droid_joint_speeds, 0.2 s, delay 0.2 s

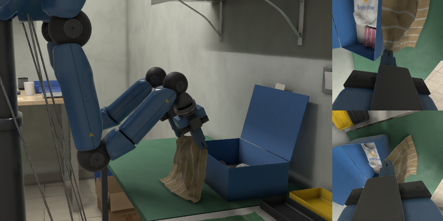R joints -2 3 132 4 -109 94, 483 -190 988, 44 8 -90, -90 3 -43, 2. L joints -30 11 120 -9 -110 -65, 483 16 979, 38 -6 -92, -93 1 -38, 2. Torso joints 687. Base. Camera -41 -1387 1334, 31 93 -18, 95 -32 0

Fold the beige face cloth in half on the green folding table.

[-0.33, 0.11, 0.02, -0.20, -0.02, 0.21, 1.00, 0.30, -0.05, 0.24, 0.12, -0.01, -0.18, 1.00, 0.000, 0.000, 0.000, 0.00]
